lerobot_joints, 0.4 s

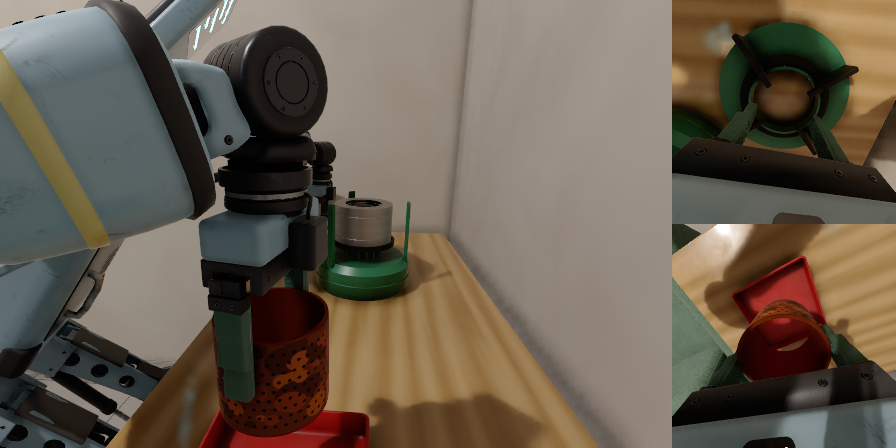R joints 148 96 -95 121 -82 108 -122, 352 -481 180, 0 0 -100, 52 85 0, 96. L joints 131 46 -101 95 -85 84 -163, 557 263 81, -1 1 -100, 52 86 0, 74. Torso joints 303. Base. Camera 334 -757 361, 25 93 -26, 97 -26 1
{"right_j1.pos": 148.3, "right_j2.pos": 95.6, "right_j3.pos": -95.4, "right_j4.pos": 121.3, "right_j5.pos": -82.0, "right_j6.pos": 107.6, "right_j7.pos": -121.6, "right_grip.pos": 87, "left_j1.pos": 130.8, "left_j2.pos": 45.7, "left_j3.pos": -101.2, "left_j4.pos": 94.7, "left_j5.pos": -85.4, "left_j6.pos": 84.1, "left_j7.pos": -162.9, "left_grip.pos": 67, "t1.pos": 302.6, "forward.pos": 0.0, "left.pos": 0.0, "turn_left.pos": 0.0}

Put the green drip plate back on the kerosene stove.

{"right_j1.pos": 148.3, "right_j2.pos": 95.5, "right_j3.pos": -95.4, "right_j4.pos": 121.3, "right_j5.pos": -82.1, "right_j6.pos": 107.7, "right_j7.pos": -121.5, "right_grip.pos": 78, "left_j1.pos": 128.6, "left_j2.pos": 45.4, "left_j3.pos": -101.8, "left_j4.pos": 94.2, "left_j5.pos": -87.0, "left_j6.pos": 82.1, "left_j7.pos": -162.9, "left_grip.pos": 67, "t1.pos": 302.6, "forward.pos": 0.0, "left.pos": 0.0, "turn_left.pos": 0.0}
